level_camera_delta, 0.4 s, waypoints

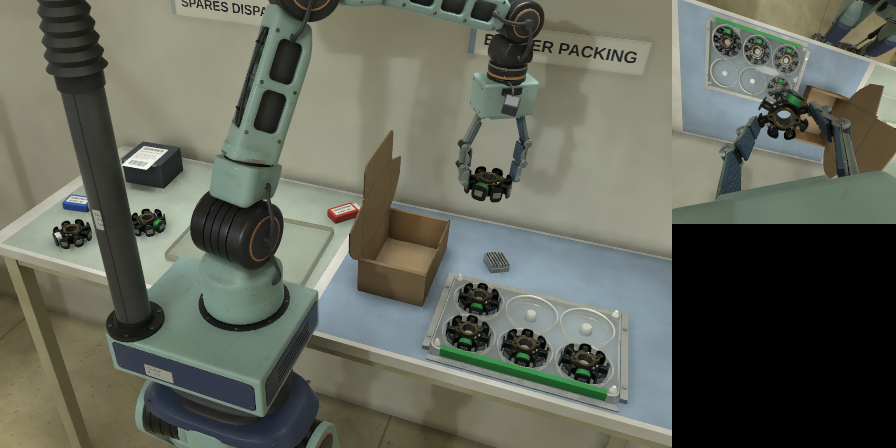R 286 574 1008, 0 100 -1, -99 -1 -17, 86. Base. Camera 897, 0 56 83, 100 -1 0

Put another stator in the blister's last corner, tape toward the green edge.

R622576455500477500490 B500500500
